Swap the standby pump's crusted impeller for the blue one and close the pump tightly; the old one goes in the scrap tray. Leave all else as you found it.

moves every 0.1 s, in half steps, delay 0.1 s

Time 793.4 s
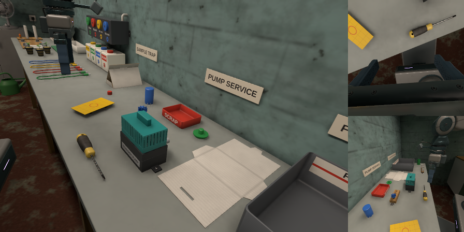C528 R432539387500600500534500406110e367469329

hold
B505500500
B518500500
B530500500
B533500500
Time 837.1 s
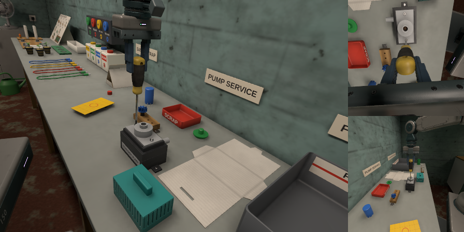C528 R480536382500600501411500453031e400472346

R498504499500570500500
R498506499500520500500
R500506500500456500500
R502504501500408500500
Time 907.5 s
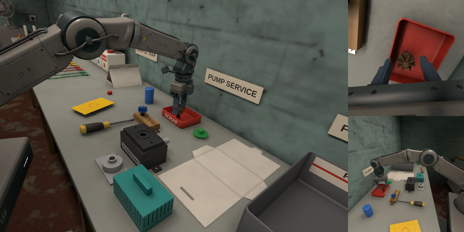C528 R516588433500600500549500587055e447517379

R498480499
R498450499
R488438497
R471452495
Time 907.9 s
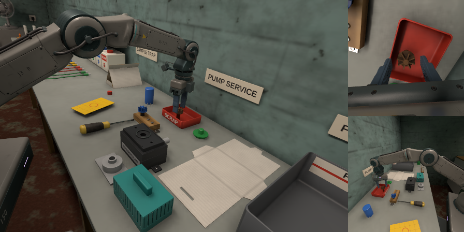C528 R515581433500600500549500587055e445514379

R445474491
R419490488
R398500484e431418476
R392504483e426424476
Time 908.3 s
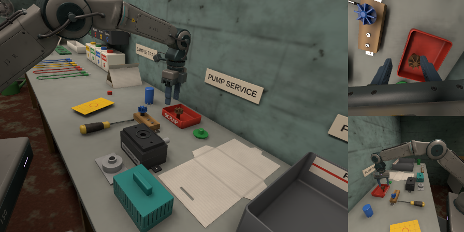C528 R502577431500600500549500587055e434499374

R396504483e433436475
R407504485e442450476
R433502488e461468484
R468500495
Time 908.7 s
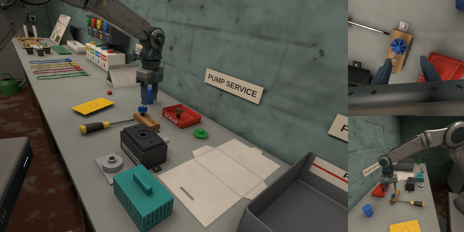C528 R481578428501600500549500587055e422487369

hold
hold
hold
R500518500
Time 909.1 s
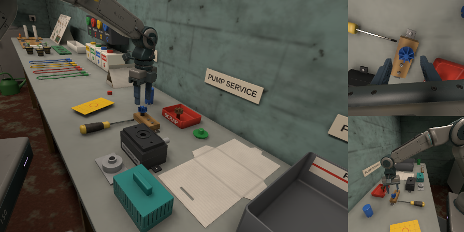C528 R479578427500600500549500587055e421487369

R502536501
R502540501500502500500
R500532500
R500520500
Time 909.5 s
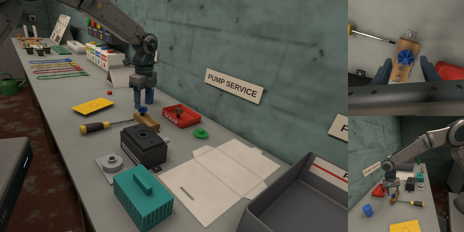C528 R479584427500600500550500587055e424489370

R500510500
hold
hold
R500500500500500500474
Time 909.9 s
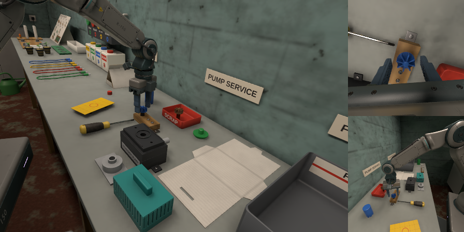C528 R479586427500600500550500587055e424489371

hold
hold
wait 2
R501500498500500500494
hold
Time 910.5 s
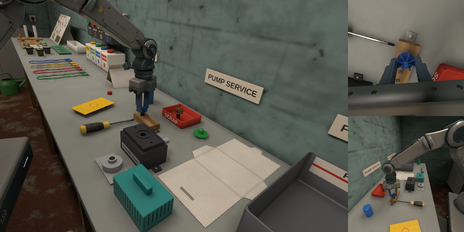C528 R479587427500600500550500587034e424489371

hold
hold
R500472500
R499444497
R501430487
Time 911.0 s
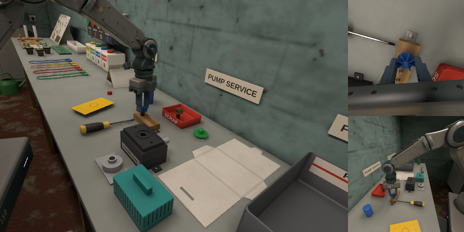C528 R479583427500600500550500587034e422488369

R504436473
R510448439
R514458409
R515466391
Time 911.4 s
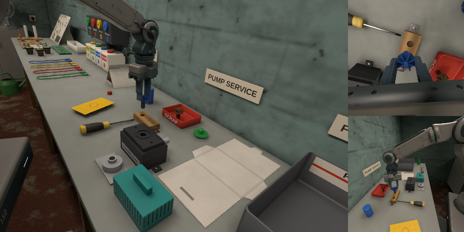C528 R481570418500600500550500587034e418482361

R515470391499498502500
R514470392
R515470391
R515470391500500500500
